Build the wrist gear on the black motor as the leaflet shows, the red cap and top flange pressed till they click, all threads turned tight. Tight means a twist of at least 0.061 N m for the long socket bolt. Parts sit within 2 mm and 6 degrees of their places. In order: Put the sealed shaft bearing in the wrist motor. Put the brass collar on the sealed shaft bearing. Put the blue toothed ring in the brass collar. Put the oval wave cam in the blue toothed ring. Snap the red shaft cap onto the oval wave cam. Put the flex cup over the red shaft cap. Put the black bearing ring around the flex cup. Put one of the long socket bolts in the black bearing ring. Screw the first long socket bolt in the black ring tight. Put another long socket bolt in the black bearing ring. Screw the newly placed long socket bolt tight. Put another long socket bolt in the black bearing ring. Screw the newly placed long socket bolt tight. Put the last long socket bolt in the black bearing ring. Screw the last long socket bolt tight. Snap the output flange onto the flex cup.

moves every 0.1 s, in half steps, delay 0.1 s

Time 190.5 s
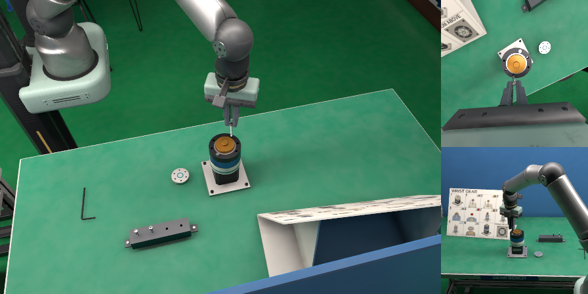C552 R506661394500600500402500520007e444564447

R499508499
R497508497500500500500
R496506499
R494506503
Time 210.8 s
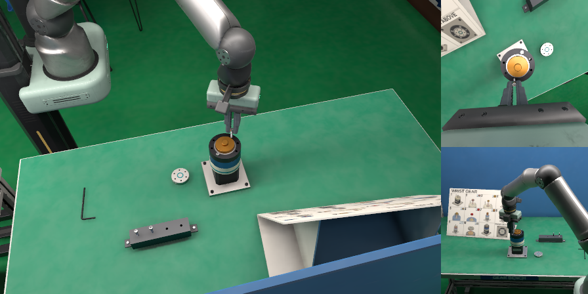C552 R507668394498600496402499520007e447566448

R500512500
R500510500
R500510500
R500508500
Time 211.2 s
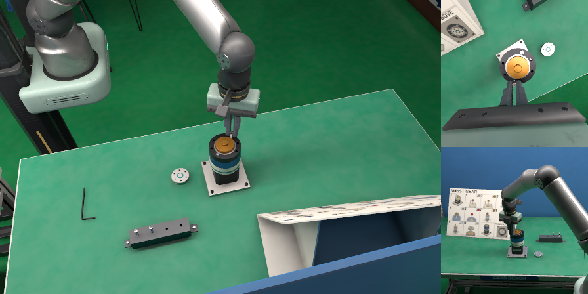C552 R507670394498600496402499520007e447567448

hold
hold
R500500500500500500510
R500500500500500500505
hold
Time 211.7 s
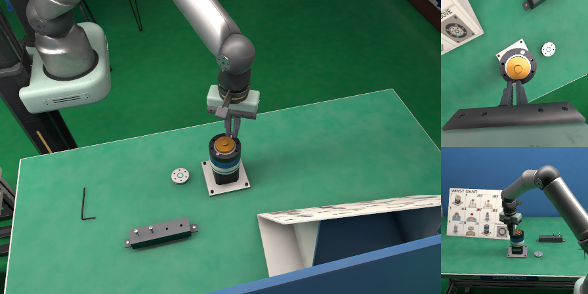C552 R507671394498600496402499520016e448568448

hold
hold
hold
R500502500504468498500
R499502501508440497500
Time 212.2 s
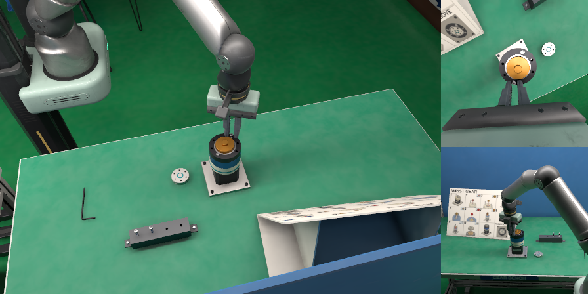C552 R507671394499600497401499516012e448568448

R497500500507458498500
R499500501503494500488
R504500501500546500500
R507500498500590500500
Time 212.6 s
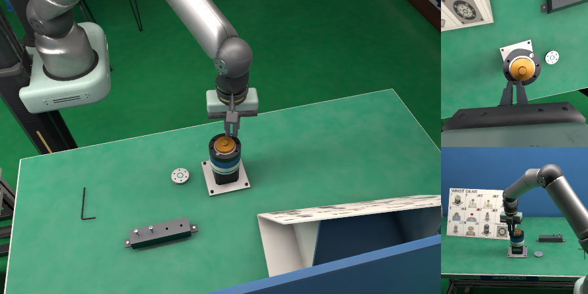C552 R506671394500600500400500507007e447567445

R508500497500608500500
R507500496499610499500
R505500494499612499500
R505500494500604500500
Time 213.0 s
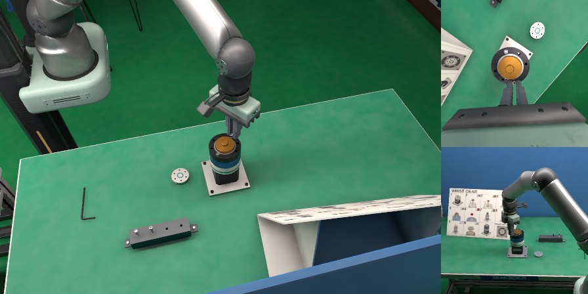C552 R508671394500600500431500572007e450569449

R501500496500564500500
R501500499500512500510
R499500501500454500505
R496500504500410500500
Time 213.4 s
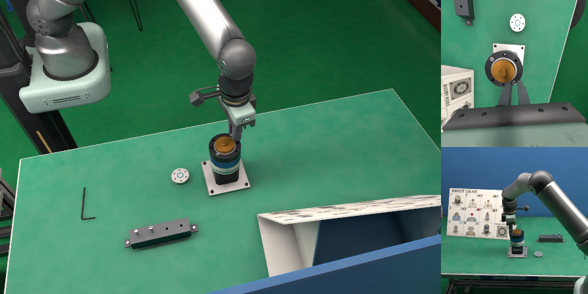C552 R508671393500600501457500590017e453571452

R495500506500392500500
R495500506500388500500
R493500502500388500500
R493500502500396500500
